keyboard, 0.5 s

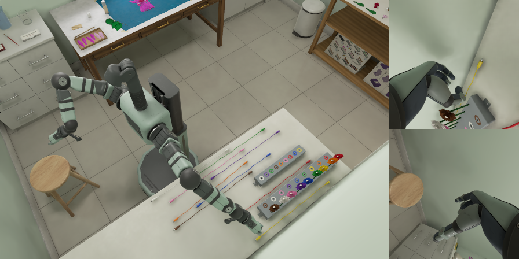R -854 1402 769, -44 77 47, -73 -1 -68, 61, tips 13 -11 103, 13 89 104, 5 36 63, -9 34 55. L 277 1456 280, 41 86 30, -59 -1 81, 12, tips 15 -22 90, 14 -56 92, 5 -36 62, -8 -34 56. Base. Camera 1570, -2 86 50, 100 3 0

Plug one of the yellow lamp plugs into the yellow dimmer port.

L> d27 f63 s34 e1
